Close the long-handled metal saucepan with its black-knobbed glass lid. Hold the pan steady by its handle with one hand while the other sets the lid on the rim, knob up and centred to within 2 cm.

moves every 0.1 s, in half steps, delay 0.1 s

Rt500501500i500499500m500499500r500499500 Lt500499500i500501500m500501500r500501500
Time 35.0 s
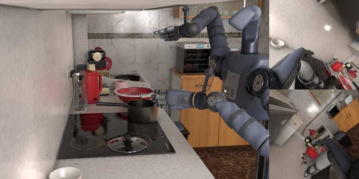C513 R532524666407518532533504594096t515488623i521606624m504606625r487607622l472604602e608501691 L533578548476518596597508523096t515512623i521394624m504394625r487393622l472396602e619608457

R498506504496502500500t500509501i500491501m500491500r500491500l500493504 L496502502496500502500t500491501i500509501m500509500r500509500l500507504
R496518510488502500500t500511501i500487501m500488500r500488500l500491505e500504506 L492506506490502506500t500489501i500513501m500512500r500512500l500509505
R494532520478504500500t500515501i500486501m500488500r500488500l500491504e510506508 L484510512482502510500t500492501i500507501m500512500r500512500l501509504
R492544528470506502500t500513500i500488500m500488500r500488500l501490504e504516518 L478516518476502512500t500494500i500505500m500505500r500505500l501504502
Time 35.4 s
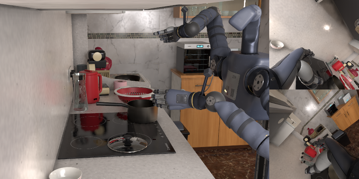C513 R532527667407519532534510593084t515497624i521595625m504597625r488597622l472597606e608501691 L532579549477522595597512521084t515503624i521405625m504403625r487403622l472403606e618608457

R488556534462508503500t500506501i500498500m500498500r500493500l501495502e496532534 L472520524468506516500t500495501m500501500r500503500l500502501
R487568542454510503500t501520499i500490500m500494500r500494500l500494502e503538538 L466524528462508521500t500486501i500507500m500501500r500501500
R485576546450512503500t500502500i500499500m500499500l500497501e517538538 L464526532458510525500t500496500i500501500m500502500
R487578544448510503500t501516499i500491500m500494500e515550544 L466526534456512525500t500502499i500499500m500501500
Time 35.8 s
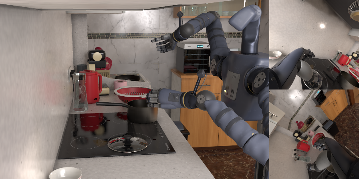C513 R529541675409527531540539583059t515513625i521585626m504589625r488587622l473589609e609507698 L525585554476542588595530511071t515494625i521410626m504407625r488407622l472406607e608608458

R487576542448510505500t499493500i500502500m500497500 L468524532456514523500
R485578542448510505500 L470524532458516523500
R483578542450510505500 L472522534460516523500t500502500
R483574536454508505500e501618552 L474520532462516521500
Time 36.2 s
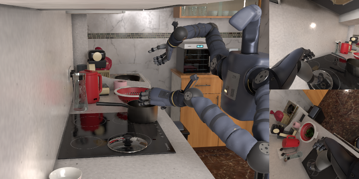C513 R526558685410535526543569558059t515511625i521585626m504586625r488586622l472588609e610524710 L518591561476564573588547488076t515498624i521408626m504408625r488407622l472406607e595605462

R480572530454508505500e520580530 L476520530464518520500
R478574526452508505500e540538511 L476518530464522522500
R478578524450510507500 L476518530464524522500
R476580522448512507500 L478518532462524523500
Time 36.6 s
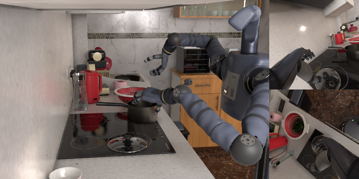C513 R520577692409539517542588521061t515509625i521585626m504586625r488586622l472588609e617543718 L512597568474580554573553457076t515499624i521408625m504408625r488407622l472406608e581600467

R470582516448512505500 L478518534462526525500
R462578509450512501500 L478518534464526524500
R456570497450514499500 L478518532464526524500
R450558483450518493500 L480518532464528524500
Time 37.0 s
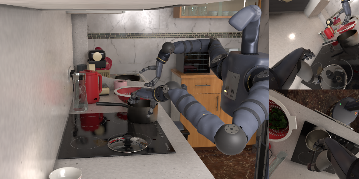C513 R513593694410541511540591487061t515509625i521585626m504586625r488586622l472588609e618546719 L508601574468587538555550433076t515499624i521408625m504408625r488407622l472406608e573595471

R448546475454520487500 L482516530466528524500
R444534469456520483500 L482514530468528522500
R444526467458520479500 L482514530466530522500
R446518467460520475500 L484516530466530524500
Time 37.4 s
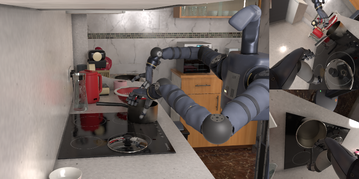C513 R501603688416554507544575450062t515509625i521585626m504586625r488586622l472588609e604558721 L503604581459588523530537412076t515499624i521408625m504408625r488407622l472406608e564589477

R448510469462520471500 L484520528468530524500
R450506471462520469500 L480528528470530524500
R452506473464520469500 L476540524474526520500
R452506477464520469500 L478554518482518514500
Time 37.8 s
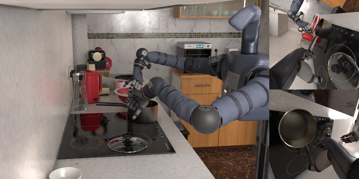C513 R490606681432573500548545424062t515509625i521585626m504586625r488586622l472588609e585575716 L499610587447584513503517402076t515499624i521408625m504408625r488407622l472406608e557584485

R454504481464520471500 L480554510490510508500
R456504483464520471500e435512461 L486544504
R460504485468518470500e441502461 L492530502
R466502486472516474500 L496516500
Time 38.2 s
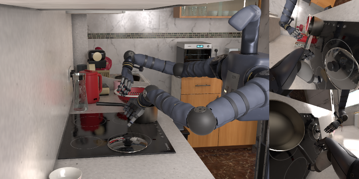C513 R481608676450585486542510410062t515509625i521585626m504586625r488586622l472588609e568581707 L494621589444582511496510401076t515499624i521408625m504408625r488407622l472406608e555586489

R474502490476512478500 L500506500
R480504494482508484500
R486502496490506490500
R492502498496504496500
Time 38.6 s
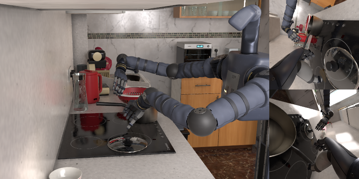C513 R476608674462589475534488407062t515509625i521585626m504586625r488586622l472588609e558582699 L494622589444582511496511401076t515499624i521408625m504408625r488407622l472406608e555588490

R498500500498502498500
R500498500
L500500500
hold
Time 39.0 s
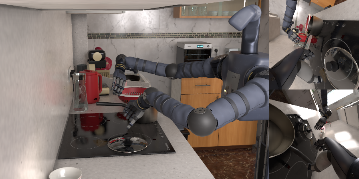C513 R475608673463589474533486407062t515509625i521585626m504586625r488586622l472588609e557582698 L494622589444582511496511401076t515499624i521408625m504408625r488407622l472406608e555588490

hold
R500516500500502500500t500504500i500496500m500495500r500495500l500496500 L500504500t500495500i500504500m500505500r500505500l500504502
R498532498 L498510500
R492548496500502502500t500504500i500496500m500495500r500495500l500496500 L498516500t500495500i500504500m500505500r500505500
R490558494500502502500t500504500i500496500m500495500r500495500l500497500 L496518498t500495500i500505500m500505500r500505500l501505501
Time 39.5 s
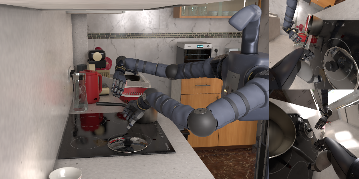C513 R475612673463589474532486406056t515511625i521582626m504582625r488583622l473585610e557583698 L494623589444582511496511401070t515496624i521411625m504411625r488411622l472409609e555588490

R490552492500502500500t500504500i500495500m500495500r500495500l500496500 L494522498t500495500m500504500
R490540492t500504500i500495500m500495500r500495500 L496526498i500501500m500501500r500503500l500503500
R494526496t500504500i500495500m500495500r500495500l500497500 L496530498t501485499i500507500m500504500
R498514498t500504500i500494500m500495500r500495500l500497500 L496532498t500496500i500503500m500502500
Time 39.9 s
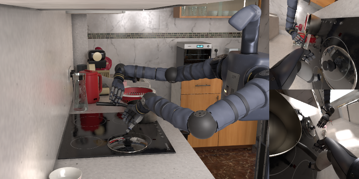C513 R472623672462589475531486406046t515515625i521577626m504576625r488577622l473580610e556587696 L493628589444582511496511401060t515490624i521415625m504416625r488415622l473414610e556591490

Rt500504500i500494500m500495500r500495500l500497500 L498530500t500502500i500501500m500501500
Rt500504500i500494500m500495500r500495500l500497500 L498530500
Rt500505500i500494500m500495500r500495500l500497500 L498526498
Rt500505500i500494500m500495500r500495500l500496500 L498520498e500504502
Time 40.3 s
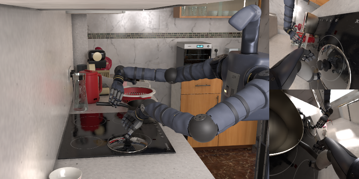C513 R472625672462589475531486406034t515520625i521570626m504569625r488570622l473577610e556587695 L492636589444582511496511401057t515489624i521417626m504417625r488416622l472414609e557595492

Rt500505500i500493500m500495500r500495500 L500516500e498500502
Rt500505500i500493500m500495500r500495500l500496500 L500512500
Rt500505500i500493500m500495500r500495500l500496500 L500508500
Rt500505500i500493500m500499500r500495500l500496500 L502506500
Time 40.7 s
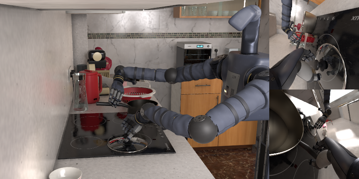C513 R472625672462589475531486406021t515526625i521562626m504564626r488564622l473572610e556588695 L492639589444582511496511401058t515490624i521417626m504417625r488416622l472414609e557595492

Rt500505500i500493500r500495500l500495500 L502504500
R498500500t500505500i500497500r500495500l500495500 L500504500
R488500498500502500500t500508498i500493498m500497499r500492500l500491500
R476500494t502524491i499486494m500492497r500496499l500488500
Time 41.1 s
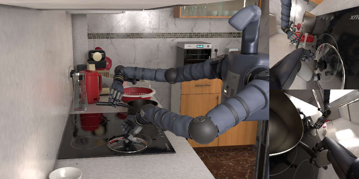C513 R472625672462589475531486406016t515529625i521557627m504563626r488560622l472567610e555588695 L492640589444582511496511401058t515490624i521417626m504417625r488416622l472414609e557595492

R468498490500504500500t504538481i498479489m500488495r501494497
R464498489500506500500t505542477i498477488m500490495r501492497 L500500498
R464496487500512500500t505541478i497477489m501490496r501493497l500497499
R470494484500518500500t504540479
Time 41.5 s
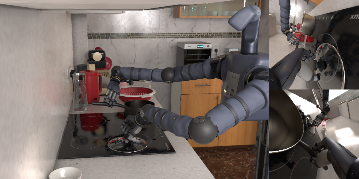C513 R465625671461589476528486405009t516533624i523554625m504559624r488558622l472556610e549586689 L492640589444582511496511401058t515490624i521417626m504417625r488416622l472414609e557595492

R480496484500520500500r501492497
R488494484500522500500
R494496486500522500500
R500496486500522500500
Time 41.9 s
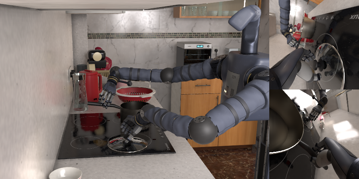C513 R460625667458589481514486402009t516533624i522554625m505559624r487559622l472554609e550587689 L492640589444582511496511401058t515490624i521417626m504417625r488416622l472414609e557595492

R504496486500524500500
R506496486500524500500
R508496486500522500500
R510496486500520500500
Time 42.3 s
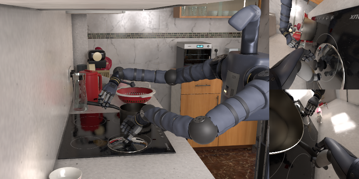C513 R460625664455589490496486401009t516533624i522555626m505559624r487559622l472554609e558590696 L492640589444582511496511401058t515490624i521417626m504417625r488416622l472414609e557595492

R508496490498516500500
R506498492498512500500
R504498494500510500500
R504498496
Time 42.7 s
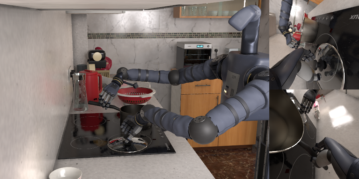C513 R461625662454589494486486402009t516533624i522555626m505559625r487559622l472554609e561591698 L492640589444582511496511401058t515490624i521417626m504417625r488416622l472414609e557595492

hold
hold
Rt504539479m500490495r501491496
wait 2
R502496498
hold
L502498498
R502496500
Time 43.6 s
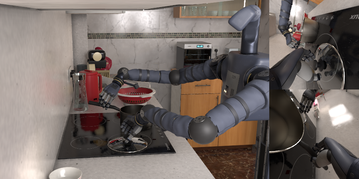C513 R461625662454589495484486402009t516533624i522555626m505559624r487559622l472554609e562591699 L492640589444582511496511401058t515490624i521417626m504417625r488416622l472414609e557595492

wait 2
L502502498498500500500t500496500i500504500m500504500r500504500l500504500
Lt500495500i500505500m500505500r500505500l500505500
L502502500t500495500m500505500r500505500l500505500
L502500500t500496500i500505500m500505500r500505500l500505500
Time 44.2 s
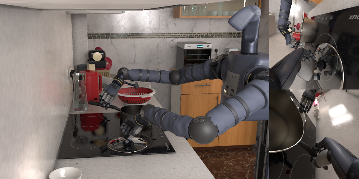C513 R461625662454589495484486402009t516533624i522555626m505559624r487559622l472554609e562591699 L492640588444582511496510401053t515487624i521420626m504420625r488419622l472418609e557595492

Lt500496500i500505500m500505500r500505500l500505500
Lt500496500i500505500m500505500r500505500l500505500
Lt500496500i500506500m500505500r500505500l500505500
Lt500496500i500506500m500505500r500505500l500505500
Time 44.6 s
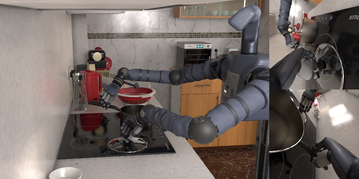C513 R461625662454589495484486402009t516533624i522555626m505559624r487559622l472554609e562591699 L492641589444582511496510401041t515482624i521426626m504426625r488425622l472424609e557595492

Lt500496500i500506500m500505500r500505500l500505500
Lt500496500i500501500m500505500r500505500l500505500
Lt500496500m500505500r500505500l500505500
L502496498t499500500i500502500m500501500r500506500l500506500
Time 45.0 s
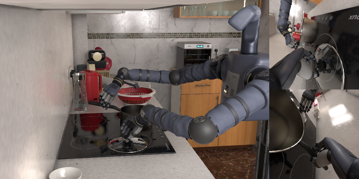C513 R461625662454589495484486402009t516533624i522555626m505559624r487559622l472554609e562591699 L492641589444582511496510401033t515478624i521431626m504431626r488431622l472430609e557595492

L502484498t500495499i500506499m500502499r500505500
Rt503538480m500489495r502491496 L502468500t500489497i500508498m500503498
L502446506t501484496i500508498m500504498
R502496500500502500500 L504426512500502502500t500486497
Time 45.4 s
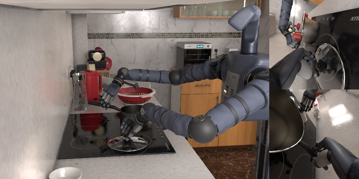C513 R461625662454589495484486402009t516533624i522555625m504559624r488559622l472554609e562591699 L492636589444582510496510401030t516477624i521432625m504432625r488437622l472435609e556593491

L506410520t500486497i499509498m500505499r500501500l501501500
L508404528500504500500t500487498
L513414552500506498500
L517430574500508500500
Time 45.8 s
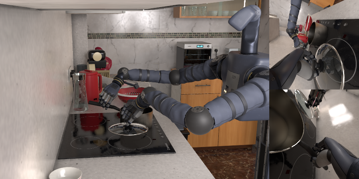C513 R461625662454589496483486402009t516533624i522555625m504559624r488559621l472554609e562591699 L493620593444582512494510401029t516475624i521432625m504432625r488438622l473436609e553586493

L519454590500510500500e469472568
L521474600500512500500e473480576
L523490604500512500500e477488584
R502496498 L523498602500512502500
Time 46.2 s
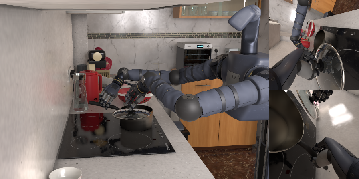C513 R461625662454589496483486402009t516533624i522554625m504559624r488559621l472554609e562591699 L497609615446582516485510402029t516476624i521432625m504432625r488438622l473436609e545579512

L523502602502512502500
L523502600502512500500e491476584
L523504590502510500500e493454574
L519502576500508502500e499462566
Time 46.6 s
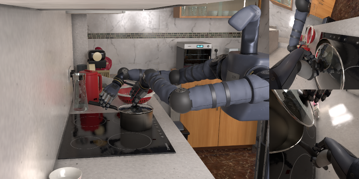C513 R461625662454589496483486402008t516533624i522554625m504559624r488559621l472554609e562591699 L502610638447582521477510403029t516476624i521432625m504432626r488438622l473436609e543574531

L515502558500506502500
L509500540502506500500
L504498522
L504498510
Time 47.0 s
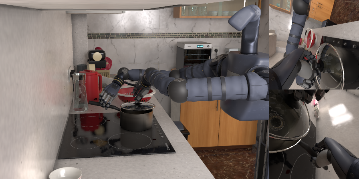C513 R461625662454589496483486402008t516533624i522554625m504559624r488559621l472554609e562591699 L505611649448582523472510404029t516476624i521432625m504432626r488438622l473436609e544573539

hold
hold
hold
L494506508502500502500
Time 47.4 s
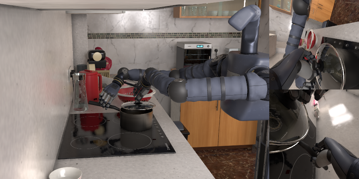C513 R461625662454589496483486402008t516533624i522554625m504559624r488559621l472554609e562591699 L505611651448582524472510405029t516476624i521432625m504432626r488438622l473436609e544573541

L490516516504500504500
L492520514504500502500
L496518506
L500514502
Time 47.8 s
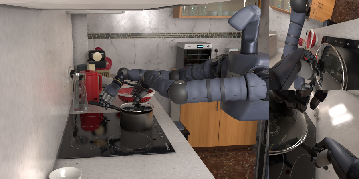C513 R461625662454589495483486402008t516533624i522554625m504559624r488559621l472554609e562591699 L503615654447581526472512405029t516476624i521432625m504432626r488438622l473436609e545577544

L502510498
L502504498
hold
L502500498
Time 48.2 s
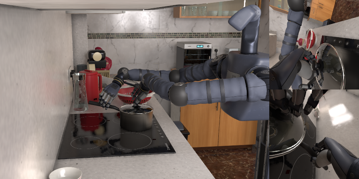C513 R461625662454589496483486402008t516533624i522554625m504559624r488559621l472554609e562591699 L503617654447581526472512405028t515475624i521432625m504432626r488438622l473436609e545578544

hold
L502500498t500490498i500506499m501504499
Lt500497500i500502500m500501500
L502498498t500501500i500499500m500499500r500499500l500499500
Lt500502500i500498500m500498500r500497500l500497500
Lt500503500i500496500m500497500r500496500l500496500
Rt503538481m500488494 Lt500504500i500496500m500496500r500495500l500495500
Lt500511500i500488500m500488500r500485500l500485500
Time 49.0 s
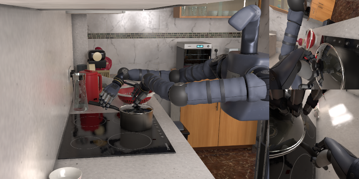C513 R461625662454589496483486402008t516533624i522554625m504559624r488559621l472554609e562591699 L503617654447581526472512405034t515478625i521429626m504429626r488435622l473433609e545578544

Lt500518500i500482500m500482500r500478500l500477499
Lt500524500i500476500m500479500r500472500l498474497
Rt502535485i497480491m501489495r500493497 Lt500519499i500481499m500481499r500479499l500481496
Rt501517495i499491497m501495498r500497499 L504488498t500511499r500486500
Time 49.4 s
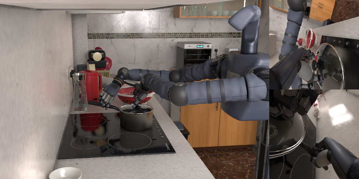C513 R461625662454589496483486402008t516533624i522554625m503559624r488559621l472554609e562591699 L503617654447581526472512405076t515499625i521407626m504409626r488409622l472407608e545578544

Rt500499500i499500500m500501500r500501500 L506476498r500494500l501496498
Rt500499500i499502500m500502500r501502500l500502500 L508460494
Rt500498499i500503500m499503500r500503500l500504500 L512446488e494466480
Rt500498499i500504499m500504500r500504500l500505500 L520438476e492458466
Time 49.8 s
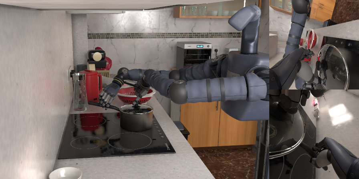C513 R461625662454589496483486402014t516529625i522556626m503560624r488560621l472555609e562591699 L504610653447581526472512405090t515506624i521401625m504401625r488400622l473402605e545575543

Rt499493499i500514499m500510500r500510500l500514500 L525434464e491454454
Rt499484500i499519499m501516501r500517500l500520501e498500500 L527436452e493440444
Rt499477500i499527500m501519501r500523500l500524501 L529444444e497442434
Rt500481500i499522500m501519501r500518500l498523500 L531448440e501458432
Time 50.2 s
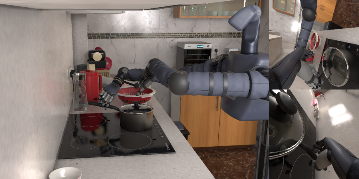C513 R461625662454589495483486402038t515519624i522572625m503573625r488573622l472572610e562590699 L509596644446580526472512405090t515506624i521400625m504401625r488400622l472401605e543564534

Rt500489500i499513500m500513500r499513500l501515499 L531450440e503468436
Ri500505500 L529454446
Rl502502499 L525458452
R504492500m500501500 L519470462
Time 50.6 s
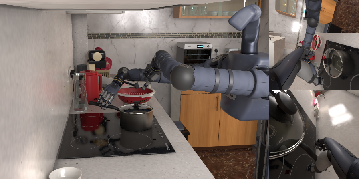C513 R462625662454589496483486402070t515504624i521589625m504589625r487590622l473590609e562590699 L516586632447580526472512405090t515506624i521400625m504401625r488400622l472401605e543556520

R508478502 L514478474
R516460506l499503499 L508488488
R526446512
R538442523
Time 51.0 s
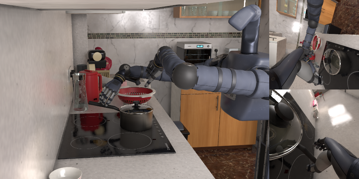C513 R464618663454589496483486402071t515504624i521590625m504589625r487590622l473589609e563588701 L518582627447581526472512405090t515506624i521400625m504401625r488400622l472401605e544554514

R551444539
R553454547
R549468547
R537480537
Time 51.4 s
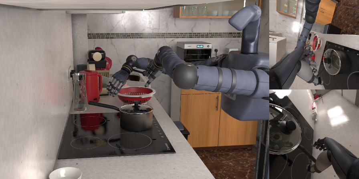C513 R475607671454588496483486402071t515504624i521590625m504589625r487590622l473590609e572582709 L519582627447581526472512405090t515506624i521400625m504401625r488400622l472401605e544554514

R524486526
R512492512
R504498504
hold
